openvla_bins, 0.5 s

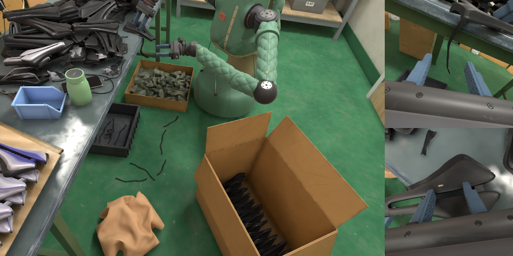R -311 -588 1508, -52 81 27, -68 -59 44, 50. L -197 -447 1524, -100 5 -2, -5 -81 58, 60. Camera 1506, 9 -67 -73

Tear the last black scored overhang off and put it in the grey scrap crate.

128 128 128 128 128 128 115 128 128 128 128 128 128 138
